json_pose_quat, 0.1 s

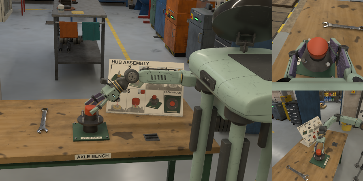R 612 493 128, -11 78 -61, 99 14 0, 67. Base. Camera -1010 632 864, 91 -20 -37, -19 -98 5
{"arm": {"position": [0.612, 0.493, 0.128], "rotation": [0.333, -0.587, -0.679, -0.289], "gripper": 0.067}, "base": [0.000, 0.000, 0.000]}

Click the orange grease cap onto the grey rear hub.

{"arm": {"position": [0.612, 0.493, 0.133]}}
